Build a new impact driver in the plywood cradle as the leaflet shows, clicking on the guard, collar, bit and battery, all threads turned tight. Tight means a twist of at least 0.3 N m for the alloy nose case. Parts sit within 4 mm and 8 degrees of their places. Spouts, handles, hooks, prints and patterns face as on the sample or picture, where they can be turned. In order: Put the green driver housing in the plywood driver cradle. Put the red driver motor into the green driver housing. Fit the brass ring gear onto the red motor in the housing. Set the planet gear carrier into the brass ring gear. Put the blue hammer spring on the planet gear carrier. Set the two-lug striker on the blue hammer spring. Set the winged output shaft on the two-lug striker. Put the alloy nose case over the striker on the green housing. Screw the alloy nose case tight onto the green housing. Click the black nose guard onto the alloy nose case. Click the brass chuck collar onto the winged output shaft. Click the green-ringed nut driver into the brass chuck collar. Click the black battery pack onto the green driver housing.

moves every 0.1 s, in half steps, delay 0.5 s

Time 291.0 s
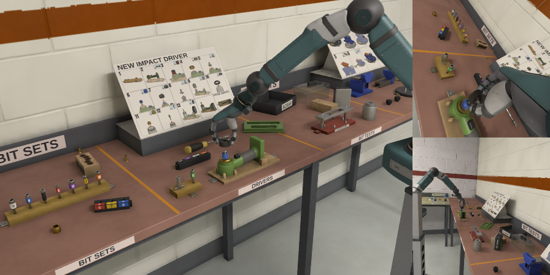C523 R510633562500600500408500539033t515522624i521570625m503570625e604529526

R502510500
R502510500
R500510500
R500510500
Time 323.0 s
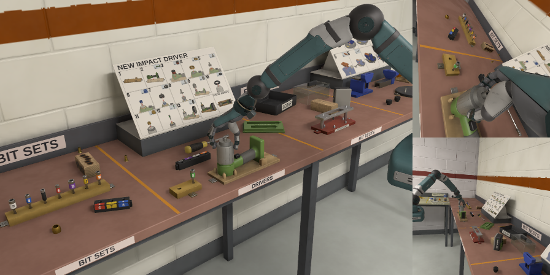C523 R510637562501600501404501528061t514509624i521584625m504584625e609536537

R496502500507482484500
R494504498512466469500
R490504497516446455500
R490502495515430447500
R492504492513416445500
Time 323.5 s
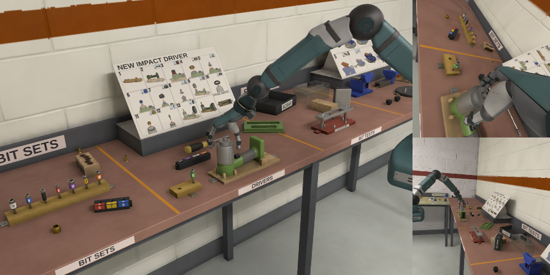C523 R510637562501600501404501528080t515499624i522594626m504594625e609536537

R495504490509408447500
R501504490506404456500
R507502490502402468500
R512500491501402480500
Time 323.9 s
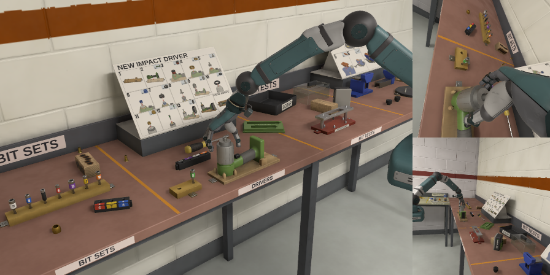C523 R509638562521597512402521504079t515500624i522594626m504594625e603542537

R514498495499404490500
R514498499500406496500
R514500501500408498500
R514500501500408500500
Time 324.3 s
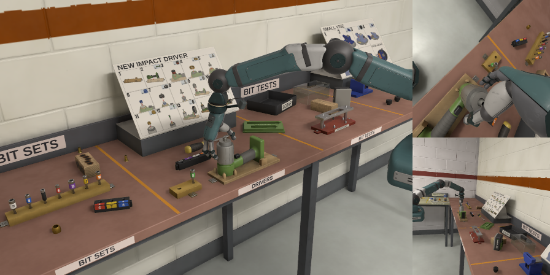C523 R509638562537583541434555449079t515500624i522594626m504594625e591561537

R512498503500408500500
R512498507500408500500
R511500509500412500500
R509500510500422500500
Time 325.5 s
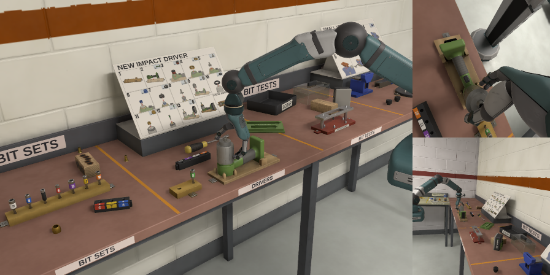C523 R512638562446580528570561463072t515504624i521591626m504590625e599547536

R500502500500506500500i500495500
R498502496500524500500t500505500i500499500m500498500
R496500494500546500500t500512500i499496500m500496500
R493500490500566500500t500508500i499497500m500497500
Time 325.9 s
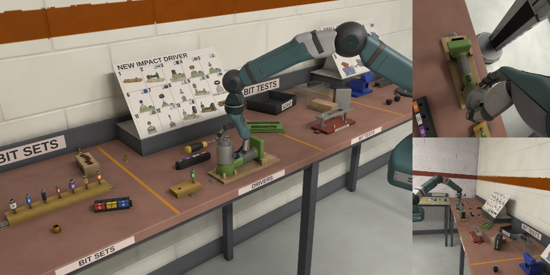C523 R512638563445580524573560469063t515508624i521586626m504586626e599547536

R491500490500582500500t500507500i499495500m500495499
R487502491500594500500t500508500i499494500
R486502493500604502500t500509499i499493499m500494499
R484502495500608502500t500511499
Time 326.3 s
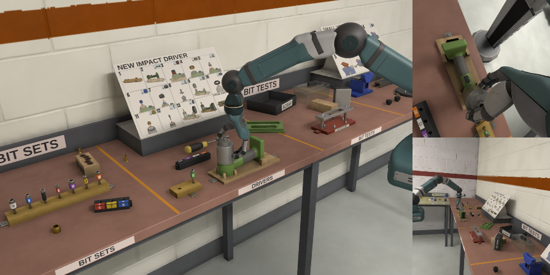C523 R512638562448580530569560460061t515508624i522584626m504585626e599547536

R482500499500608502500
R482500503500608502500t501513499i499492500m500494499
R484500507500608500500
R485502511500608500500t500514499i499491500m500493499
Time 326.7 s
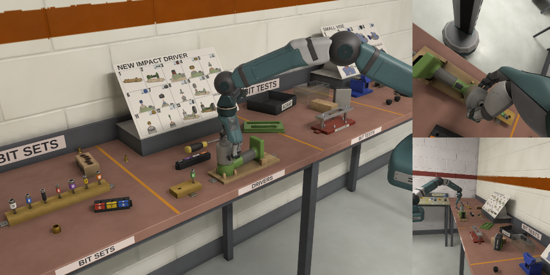C523 R512638561478580555531560426059t515510625i521583626m504585625e595553535

R487502515500608502500
R491500517500608502500
R495502518500610500500e489574523
R497502520500608498500e499554522
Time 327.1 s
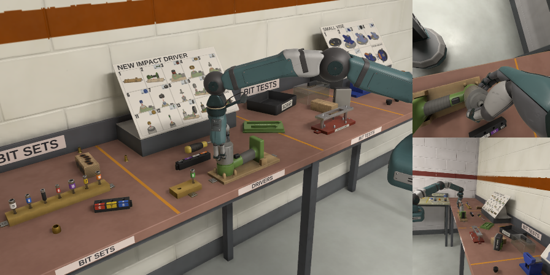C523 R510638561525580555467560427059t515510624i521583625m504585625e589564536

R501502520500608498500e509490520
R507502520500608500500e515434517
R511502519500608500500e523420515
R513502517500608498500
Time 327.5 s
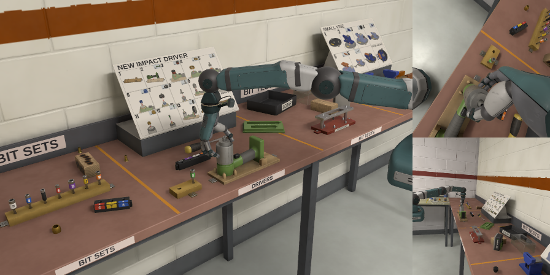C523 R508638561557580519424560475058t515511624i521583626m504585625e586579540

R517502515498610498500
R519502513500610498500
R521502509500608498500
R520502505500608500500t498514499m501494500
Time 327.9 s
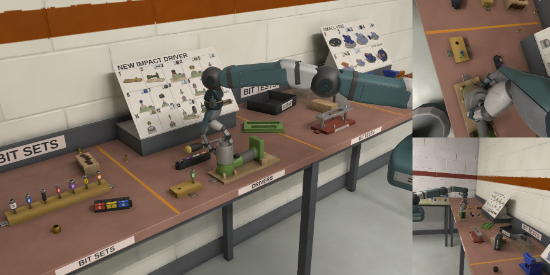C523 R508638563552580471429560538058t516511624i521583626m504585625e587579544

R522502501500608500500
R520500497498608498500
R518502493498608498500
R515502489500608498500
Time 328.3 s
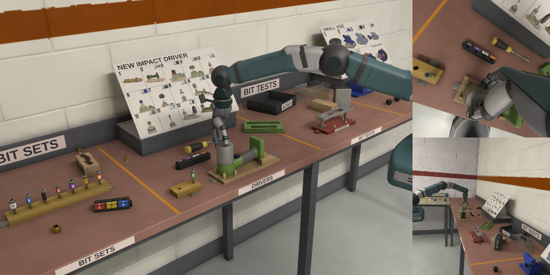C523 R509638564514580442481560578058t516510624i521582626m504584625e592563545

R513502487500606498500
R509502487500596500500
R505502486500586500500
R503500488500572500500
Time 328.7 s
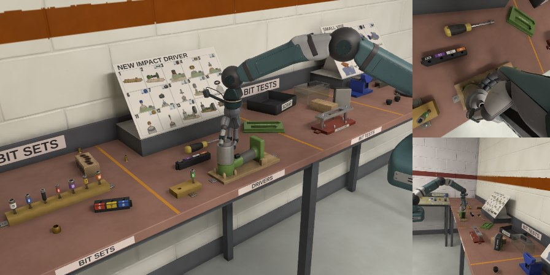C523 R511638565467580450543560567058t515510625i521582626m504584625e598551543

R500500492500552502500
R500502494500528502500
hold
hold
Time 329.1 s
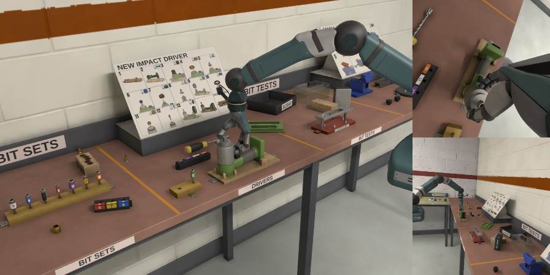C523 R512638564442580486578560518058t515510625i521582626m504584625e600546539

R498500500t501514499
R498500500500496502500t500507500i500497500m500498500
R498500500500494502500t500499500i500501500m500501500
R498500500500490502500t500497500i500502500m500502500
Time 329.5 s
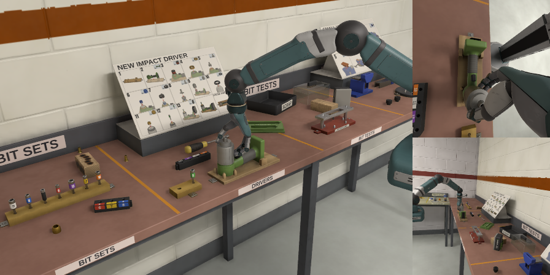C523 R513638563441580506580560492058t514510625i521582626m504584625e600546537

R498500502500482502500t499496500i500504500m500505500
R498498506500464500500t499491500i500511500m500510500
R498498508500444500500t499491500i499512500m500508500
R497500512500424502500t500495500i499507500m500504500
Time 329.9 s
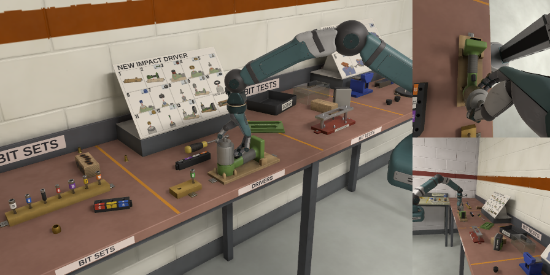C523 R512638563440580505580560493059t515509625i522582626m504584625e600546537

R493500512500410502500t501499500i499501500
R491500513500398500500
R489502511500392500500
R486500509500388500500
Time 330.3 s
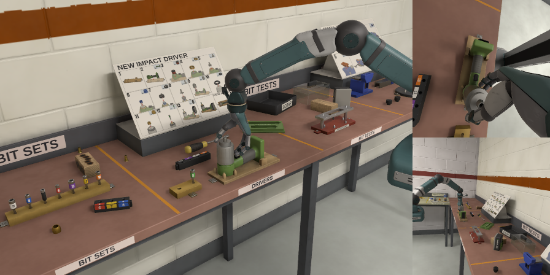C523 R512638563441580492580560510073t514503625i522591626m504591626e600546538

R484500505500388500500
R484500501500388500500
R484500497500388500500
R486500493500388500500
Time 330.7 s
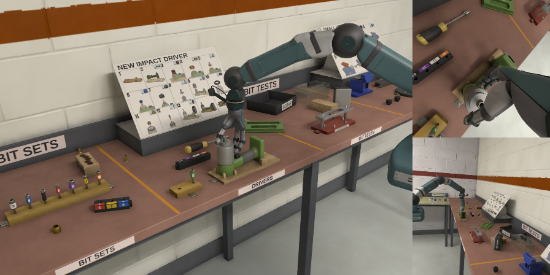C523 R511638565460580455554560559079t515500625i521594626m504593626e599548541

R487500491500388502500
R489500489500388502500
R491500486500390500500
R495502486500390500500
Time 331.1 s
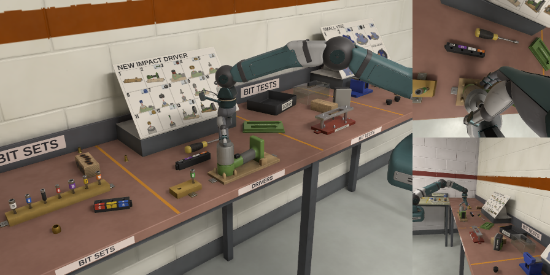C523 R510638565508580440491560579079t515500625i521594626m504593626e595558545

R499502484500388500500e481572485
R501498484500388500500e489534483
R505500484500388498500e501472480
R509498485500388500500e507426478
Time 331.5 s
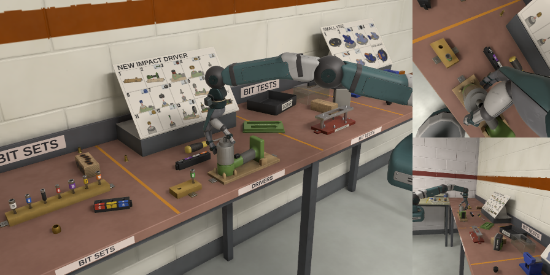C523 R508638564549580466434560545079t515500625i521594626m504593626e589572545

R513500487500388500500
R513498489500388500500
R514498493500388500500
R518500497500388500500
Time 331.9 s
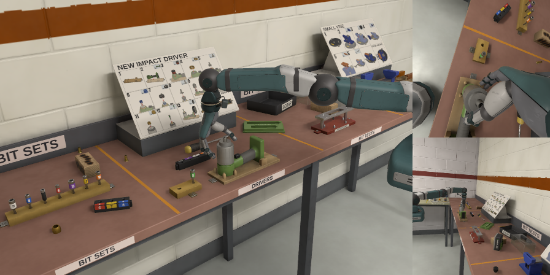C523 R508638562558580515422560481079t515500625i521594626m504593626e586585541

R518500501500388500500
R516498503500388500500
R514498505500390500500
R513500509500396498500
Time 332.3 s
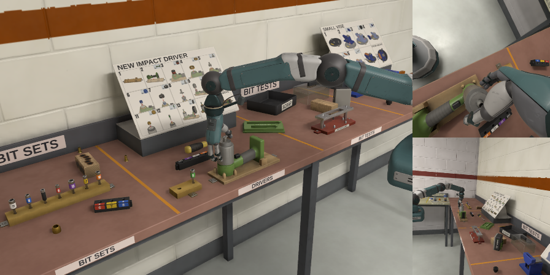C523 R510638561527580554463560429079t515500625i521594626m504593626e588569537

R511500511500402498500t500503500i500498500m500495500
R507498510500416500500
R504496508500436500500t500503500m500495500
R502496504500464500500t500503500i500498500m500495500
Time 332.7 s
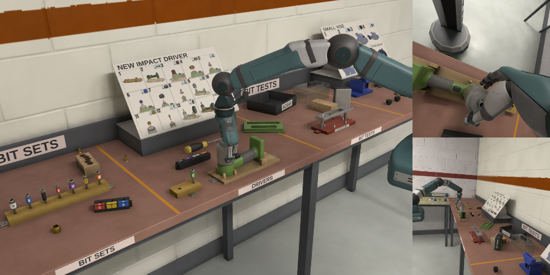C523 R511638561477580556529560426079t515500625i521594626m504593626e594555535

R500500502500488500500t500503500m500495500
Rt500503500i500498500m500495500
R500502500t500503500i500498500m500500499
Rt500503500m500501500
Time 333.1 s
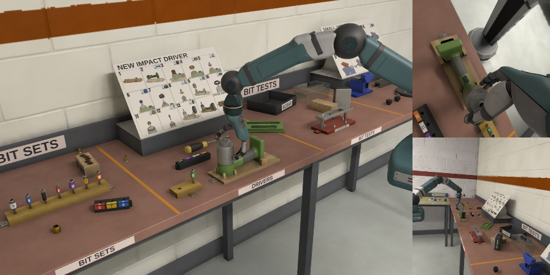C523 R512638562447580529570560461074t515502625i521592626m504589626e598548535

R500502500500504500500t500503500i500498500
R498502498500522500500t500503499i501498499
R498500494500544500500t500503500i501498500
R496500492500564500500t500504500i500497500
R493500490500580500500t500499500i500495500
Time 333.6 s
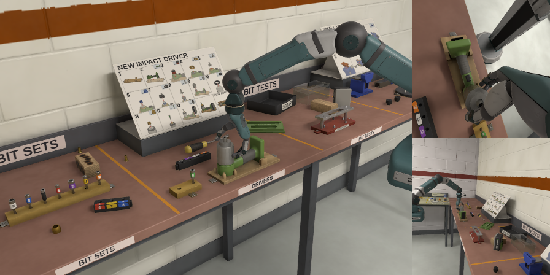C523 R512638562445580524573560469067t515506625i521590626m504585625e599547536

R489500491500594500500i500496500
R486502493500602500500t501503500i500499500m500499500
R484500495500606500500t501508500i499498500m500497500
R484500499500608500500
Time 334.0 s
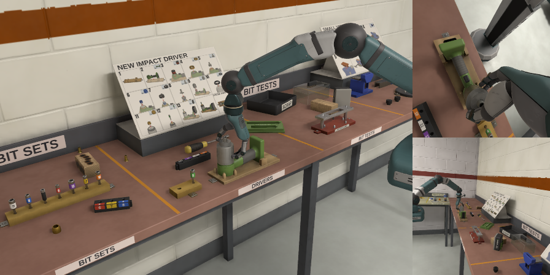C523 R512638562449580533567560457064t515509624i521588625m504587626e598548535

R484502503500608502500t500507500i499495500m500496500
R484502505500608502500t500508500i499494500
R484500509500608500500t499509499i499493500m500495499
R487502513500608500500t500511499
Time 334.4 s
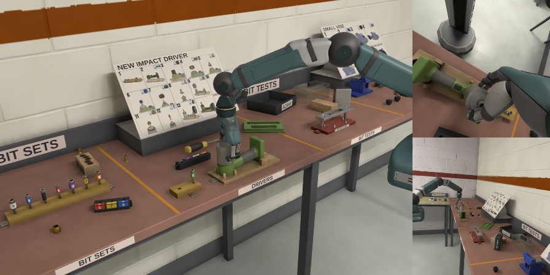C523 R511638561482580557524560424063t515508624i522585626m504587626e594555535

R491502515500608500500t500512499i499492500m500495499
R493500514500608500500e495572520
R495502516500608500500t499514498i500491499m500494499e501544520
R499502518500610500500e509484520
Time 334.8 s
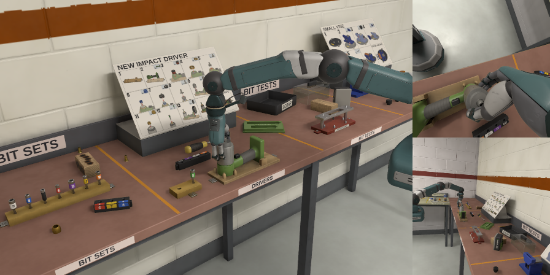C523 R510638561529580553461560430060t516511625i521586626m504586626e588568536

R503500518500610500500
R507500518500608500500
R511500515500608500500
R513500513500608500500
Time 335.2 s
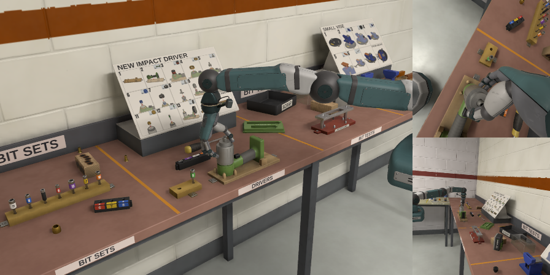C523 R508638562559580514423560481059t515511624i521585626m504586625e585584541

R515500511500608500500
R519500509500608500500
R518500505500608500500
R518500501500608498500
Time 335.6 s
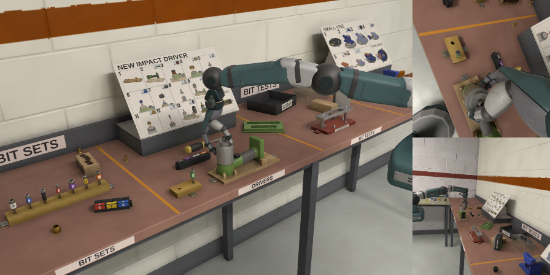C523 R508638563550580467433560544058t515512624i522584625m504585625e588575544

R520500497500608498500
R518500495500608500500
R516500491500606500500
R513500489500606500500
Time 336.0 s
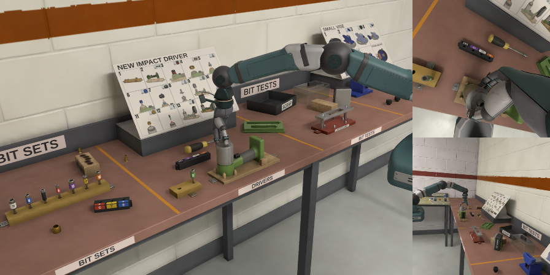C523 R509638565509580441487560579058t515511624i522584625m504585625e594560545

R509500487500598500500
R507500488500588500500t501515499i499492500m501495500
R505500490500572500500
R502500492500554500500
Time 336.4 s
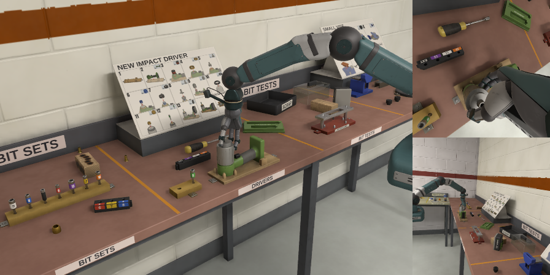C523 R511639565463580453549560563059t515511624i522584625m504585625e599550542

R502500496500532500500
hold
R500500500
hold
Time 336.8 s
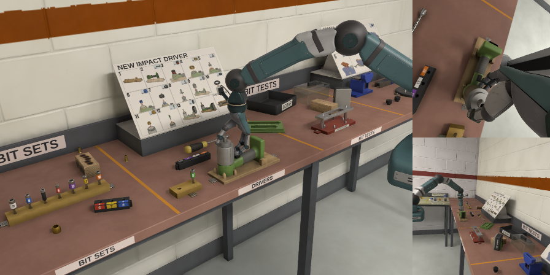C523 R512639564441580490579560513059t514511624i522584625m504585625e600546538

Rt501512500i499494500m500496500
R500498500500498502500t500504500i500498500m500499500
R500498500500496502500t500499500i500501500m500501500
R500498502500490502500t500497500i500503500m500503500
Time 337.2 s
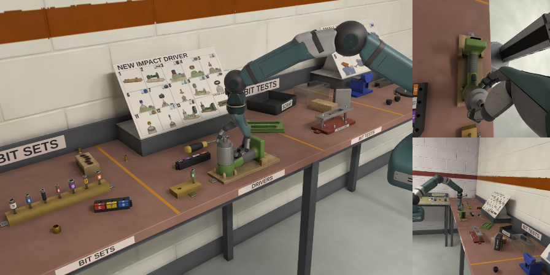C523 R512639563441580506580560492059t514511624i522584625m504585625e600546537

R500498502500482500500t500495500i500505500m500505500
R500498506500464500500t500489500i499510500m500509500
R498500508500444502500t500491500i499507500m500506500
R497500510500424502500t500495500i499503500m500503500
R495500512500410500500
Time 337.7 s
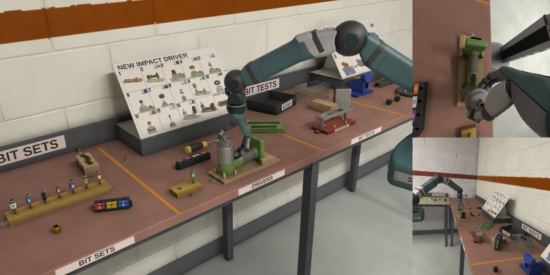C523 R512639563440580505580560493061t515510624i522585625m504586625e600546537

R491500513500398500500
R487502511500392500500
R486500509500388500500
R486500505500388500500
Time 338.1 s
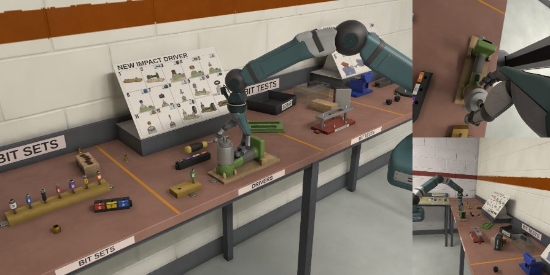C523 R512638564441580488578560515078t515501624i521594626m504594626e600546539

R484500501500388500500
R484500497500388500500
R486500495500388500500
R487500491500388502500
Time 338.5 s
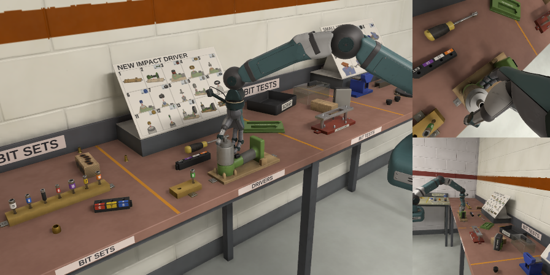C523 R511638565465580451547560565079t515499624i521594626m504594626e598550542

R489500489500388502500
R491500486500388500500
R493502484500388500500
R497502484500390500500e483570485
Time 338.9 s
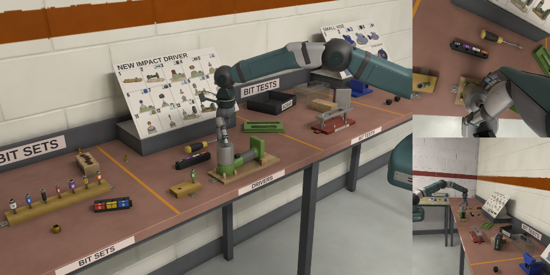C523 R509638565514580441483560578079t515500624i521594626m504594626e593561545

R503500484500388500500e487528483
R507498486500388498500e501472480
R509498485500390500500
R511500487500388500500
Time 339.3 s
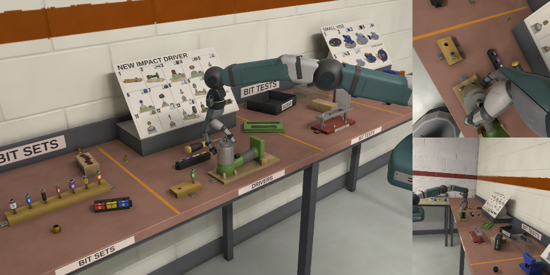C523 R508638563553580472430560538079t515500624i521594626m504594626e588576544

R513500489500388500500
R516498493500388500500
R518498497500388500500
R518498501500390500500
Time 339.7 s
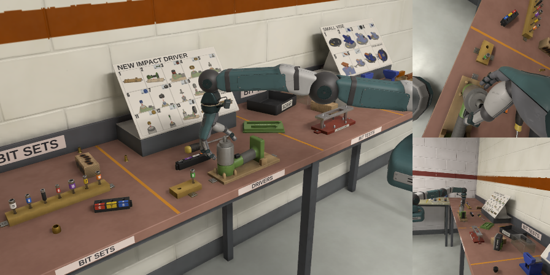C523 R508639562558580515423560480079t515500624i521594626m504594626e586581540

R516500503500390500500
R514500505500390500500
R513498509500394498500
R511498511500402498500t500505500i500496500m500495500
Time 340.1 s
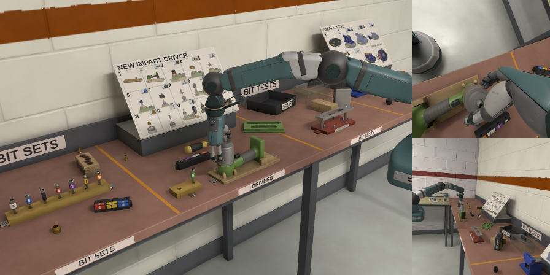C523 R510639561521580556471560425079t515500624i521594626m504594626e589564536

R507498510500416500500
R504496508500436500500i500496500m500495500
R502498504500464500500t500504500i500496500m500495500
R500500502500488500500t500504500i500496500m500495500
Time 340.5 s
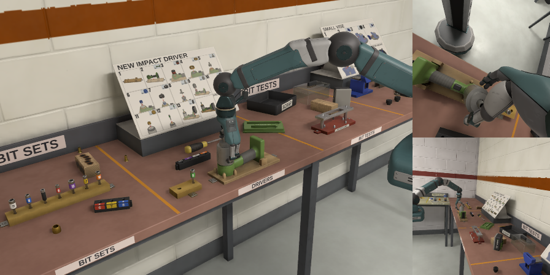C523 R512639561472580554536560429079t515500624i521594626m504594626e595552534

R500502500t500504500i500496500m500495500
R500502500t500504500i500496500m500495500
Rt500504500i500496500m500500499
R498502500500504500500t500499500i500495500m500501500
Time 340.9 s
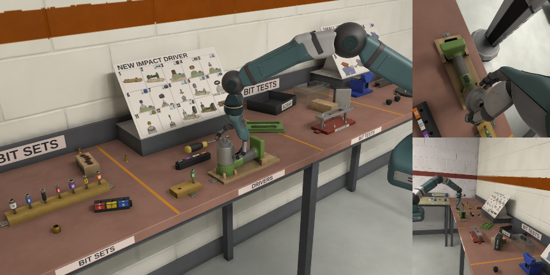C523 R512638562446580527572560465071t515504624i521590626m504589626e599547536

R498502498500522500500t500502500i500499500m500498500
R498500494500544500500t501508500i500496500m500495500
R493500490500564500500t501507500m500496500
R489500491500580500500t501507500i500495500
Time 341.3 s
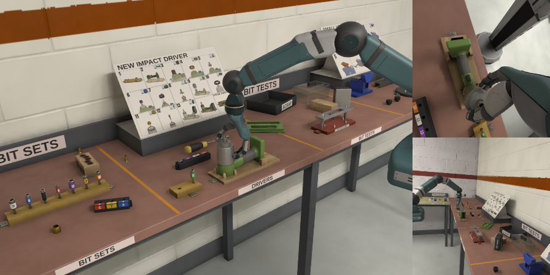C523 R512638562445580524573560469062t515508624i521585626m504584626e599547536

R487500491500594500500t500508499i499494499m500495499
R486502493500604502500t499509499
R484502495500606502500t499510499i499493499m500494499
R482500499500608502500t500511499
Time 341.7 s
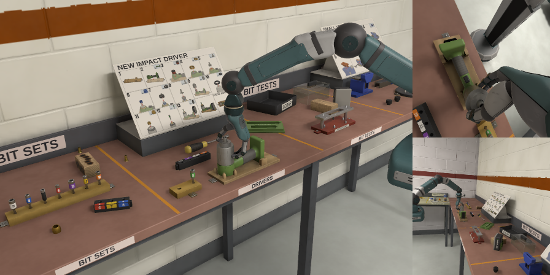C523 R512638562450580533567560457060t515509624i521584626m504584625e598548535

R482500503500608500500
R482500507500608500500t500513499i500492500m500493499
R485500511500608502500t499514499i500491500m500492499
R487500513500608502500
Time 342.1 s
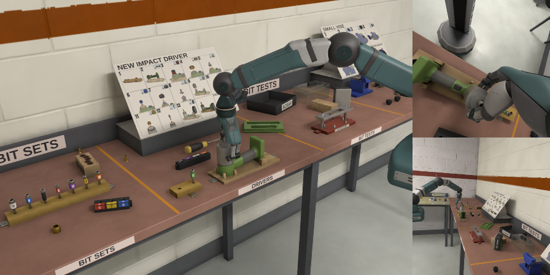C523 R511638561482580557524560424058t515510624i521583625m504584625e594555534

R491500517500608500500
R493502518500608500500e493574522
R497502518500608500500e499542522
R501500518500608500500e505486520
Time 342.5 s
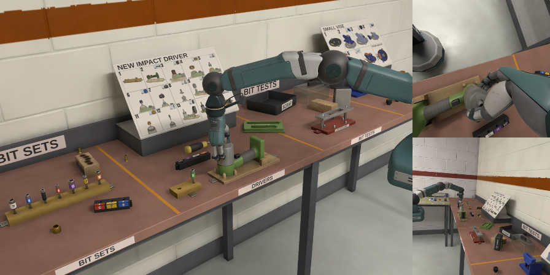C523 R510638561530580552461560430058t516510624i521583625m504584625e588568536

R505502518500608500500
R509500518500608500500
R511500517500608498500
R513500515500610498500
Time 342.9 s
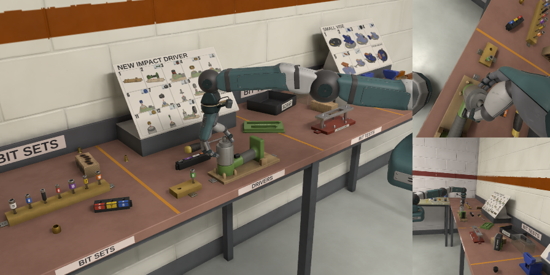C523 R508638562558580514422560481057t515510624i522582626m504584625e585583541

R517502511500610500500
R518500507500608500500
R518500503500608498500
R518500501498608498500
